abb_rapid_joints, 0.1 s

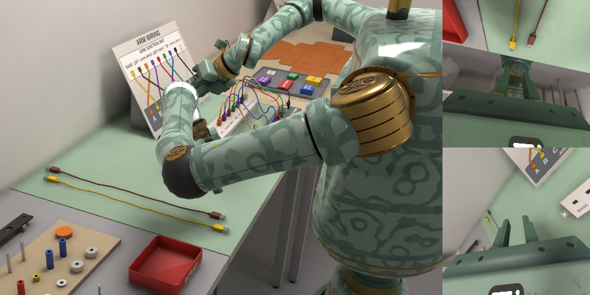R joints 104 48 -113 120 58 -76 -33, 554 -205 208, 71 0 -71, -41 -82 -41, 27. L joints 67 12 -74 84 141 -136 -58, 366 27 110, -53 1 -85, -2 -100 0, 27. Torso joints 329. Base. Camera 28 1009 729, 29 -84 -45, -93 -36 7
T_ROB_R: MoveAbsJ [104.5,48.2,-113.3,120.3,58.3,-76.3,-32.7], vmax, fine, tool0;
T_ROB_R: g_MoveTo 26.9;
T_ROB_L: MoveAbsJ [66.6,11.9,-73.8,83.8,140.9,-136.5,-57.7], vmax, fine, tool0;
T_ROB_L: g_MoveTo 26.8;
Set_torso [329.4];
Set_base [0.0,0.0,0.0];

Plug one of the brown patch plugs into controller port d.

T_ROB_R: MoveAbsJ [100.5,50.3,-108.5,119.9,58.1,-77.5,-12.8], vmax, fine, tool0;
T_ROB_L: MoveAbsJ [65.5,2.8,-74.3,61.9,144.1,-140.6,-67.2], vmax, fine, tool0;
Set_base [0.0,0.3,0.0];
